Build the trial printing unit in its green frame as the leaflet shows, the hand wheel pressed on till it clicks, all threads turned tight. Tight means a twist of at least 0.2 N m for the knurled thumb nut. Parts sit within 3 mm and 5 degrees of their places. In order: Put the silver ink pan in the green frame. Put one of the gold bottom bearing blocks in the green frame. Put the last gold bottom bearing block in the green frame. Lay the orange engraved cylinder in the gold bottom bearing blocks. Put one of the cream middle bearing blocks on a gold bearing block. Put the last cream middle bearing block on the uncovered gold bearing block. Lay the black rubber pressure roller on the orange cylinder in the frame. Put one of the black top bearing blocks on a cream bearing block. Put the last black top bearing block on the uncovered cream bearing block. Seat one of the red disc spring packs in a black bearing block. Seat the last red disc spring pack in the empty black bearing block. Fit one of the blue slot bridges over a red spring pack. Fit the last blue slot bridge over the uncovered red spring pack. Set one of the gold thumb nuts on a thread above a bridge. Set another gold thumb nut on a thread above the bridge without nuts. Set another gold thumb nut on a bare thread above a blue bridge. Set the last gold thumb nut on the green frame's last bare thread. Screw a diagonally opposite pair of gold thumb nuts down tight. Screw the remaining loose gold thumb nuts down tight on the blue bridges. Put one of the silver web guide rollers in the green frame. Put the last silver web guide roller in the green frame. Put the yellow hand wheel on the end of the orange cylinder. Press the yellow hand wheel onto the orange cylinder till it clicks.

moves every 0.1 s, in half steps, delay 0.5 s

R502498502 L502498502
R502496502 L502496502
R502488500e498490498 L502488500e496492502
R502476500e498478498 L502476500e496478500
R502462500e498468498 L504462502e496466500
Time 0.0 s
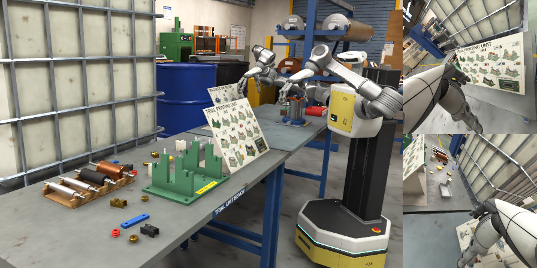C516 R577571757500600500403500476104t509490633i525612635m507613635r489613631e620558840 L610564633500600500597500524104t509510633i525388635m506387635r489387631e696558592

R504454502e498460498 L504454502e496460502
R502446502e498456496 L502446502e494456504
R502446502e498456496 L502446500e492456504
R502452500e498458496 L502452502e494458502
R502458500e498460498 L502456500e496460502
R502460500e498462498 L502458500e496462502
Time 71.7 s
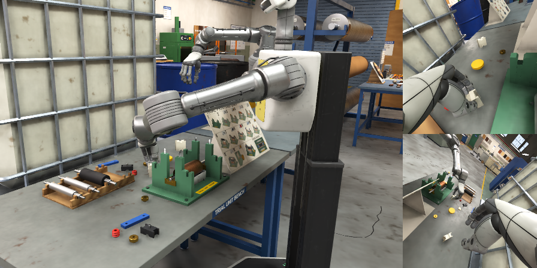C516 R492550680500600500441500419034t514526634i525576636m507576636r489576631e591493712 L459626577520598506528500404019t516467634i527432635m506431634r489432632e481548471

L502454500t504465485
L502462500t504465485
L502476498t504466485i498520492
Lt504467486m499508497r500505498
Lt503467487i498520493
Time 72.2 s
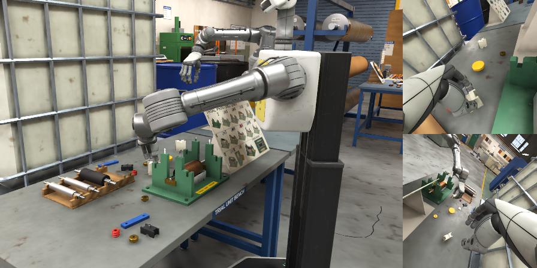C516 R492550680500600500441500419034t514526634i525576636m507576636r489576631e591493712 L458622577520598506528500404019t516467634i524432635m507432634r489433631e481547470

Lt503467487
Lt503468487i497519493
L502492498500504500500t503468487
L504482494500508500500t503468487
L508464486500516500500t503468487
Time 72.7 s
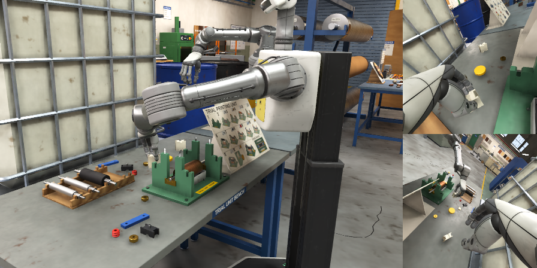C516 R492550680500600500441500419034t514526634i525576636m507576636r489576631e591493712 L459616577520598506528500404019t516467634i525432635m507432635r489432631e480542469

L515446472500524500500t503468487
L523426457500532500500t503468487
L532412441500536500500t503468487
L538408427500540498500t503468487e521444455
L543412419500540498500t503468487e530448451
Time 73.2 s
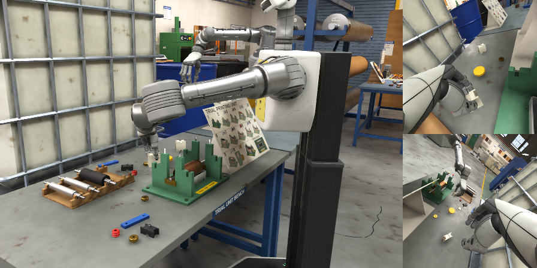C516 R492550680500600500441500419034t514526634i525576636m507576636r489576631e591493712 L459614577520598505525500403019t516467634i524432636m506432635r489433631e480541469

L547418411500538498500t503468487
L551426408498540498500t503468487
L551438408498542498500t503468487
L547456411498546498500t502468487
L540480425498544496500t502468487
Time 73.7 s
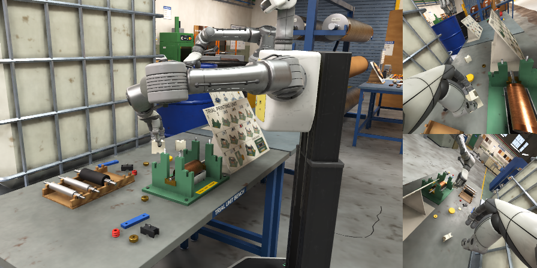C516 R492550680500600500441500419034t514526634i525576636m507576636r489576631e591493712 L465595563520598500495501400019t516467634i524432636m506432635r489433631e483527460

L530502443498538496500t502468487e508500490
L519520463498530498500t502468487
L511532480498520498500t502468487
L506532492498510498500t502468487
L504522496t502468487
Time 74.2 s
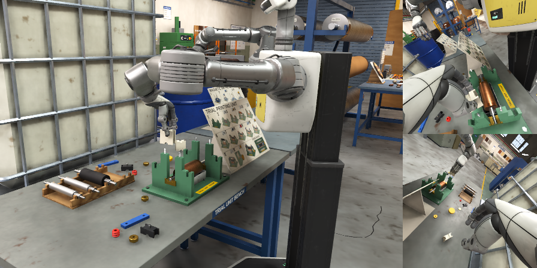C516 R492550680500600500441500419034t514526634i525576636m507576636r489576631e591494712 L477580540518598493460501408019t516467634i524432636m506432635r489433631e493519446

L504510496500502500500t502468487
Lt502468487
L502500498t502468487
Lt502468487
Lt502468487
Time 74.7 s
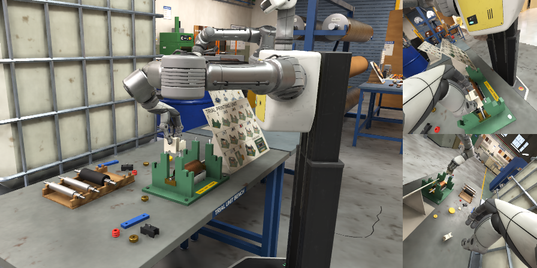C516 R492550680500600500441500419034t514526634i525576636m507576636r489576631e591493712 L480586534518598489443501418019t516467634i524432636m506432635r489433631e494522445

Lt501468487
Lt501468487
L502502498t501468487
L504504498500502498500t501468487
L504508498t501468487
L502510498t501468487
L502510498t501468487
L502510498t501468487
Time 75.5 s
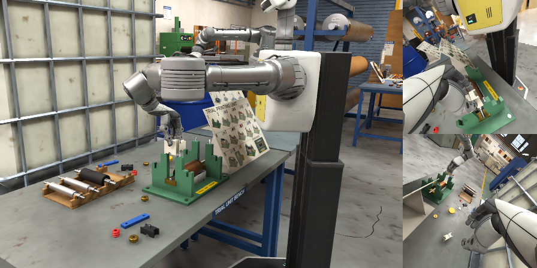C516 R492550680500600500441500419034t514526634i525576636m507576636r489576631e591493712 L480587534518598489443501418019t516467634i524432636m506432635r489433631e494523445

L502508498t501468487
L502508498t501468487
Lt501468487
Lt500468487
Lt500468487
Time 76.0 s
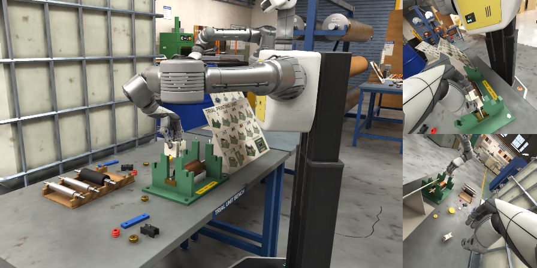C516 R492550680500600500441500419034t514526634i525576636m507576636r489576631e591493712 L481589534519598488442501418019t516467634i524432636m506432635r489433631e494525446

Lt500468487
L502500498t500468487
L502510498t500468487
L502522498t500468487
L502538498t500468487i499519493
L500550498t500468487
L502558498t500468487e494528510
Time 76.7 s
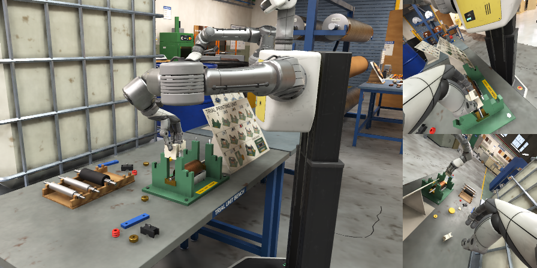C516 R492550680500600500441500419034t514526634i525576636m507576636r489576631e591493712 L481591534519598488442501418019t516467634i524432636m506432635r489433631e493526446

L502558500t500468487
L502550498t500468487i497518493r500505499
L502542498t500469487
L502528498t500469487
L504516498t499476492i498514496m500506498r500504499
